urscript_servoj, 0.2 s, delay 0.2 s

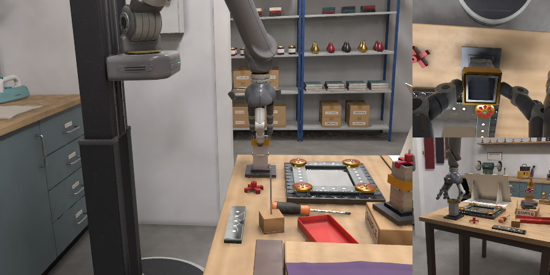R joints 49 47 37 126 -71 33 -58, 458 -104 129, -1 2 -100, 3 100 2, 52, tips 0 -39 176, 30 107 171, 0 36 178, -30 94 176. Torso joints 918. Camera 454 -1507 485, -12 96 -25, 99 11 -4
servoj([0.8483, 0.8286, 0.6396, 2.1956, -1.2464, 0.5751, -1.0193])
rq_move(168)
set_thumb([0.000, -0.039, 0.176])
set_index([0.030, 0.107, 0.171])
set_middle([0.000, 0.036, 0.178])
set_ring([-0.030, 0.094, 0.176])
set_torso([0.918])

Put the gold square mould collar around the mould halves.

servoj([0.7886, 0.8830, 0.5658, 2.1752, -1.3114, 0.5156, -0.9315])
rq_move(192)
set_thumb([0.000, -0.023, 0.172])
set_index([0.030, 0.108, 0.170])
set_middle([0.000, 0.013, 0.171])
